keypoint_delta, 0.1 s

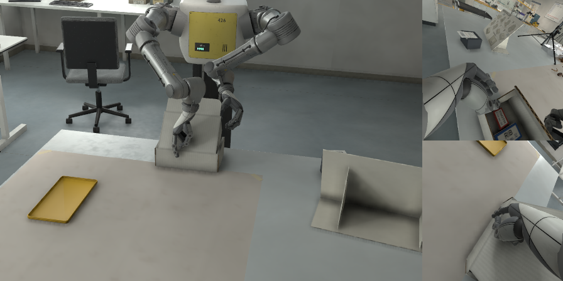R -40 874 1736, 49 87 -7, -86 50 12, 0, tips 27 86 101, 31 119 131, 5 43 69, -11 41 63. L 80 829 1866, -44 59 -67, -90 -23 38, 18, tips 16 -34 134, 25 -67 136, 6 -67 135, -11 -68 131. Base. Camera 975, 1 44 90, 100 -3 0

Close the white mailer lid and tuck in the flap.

R500500500500500500500500500t500499501i500500500m500500500r499501500 L530490511495502505502503500t500500500i500499500m500500500r500500500 B500500500
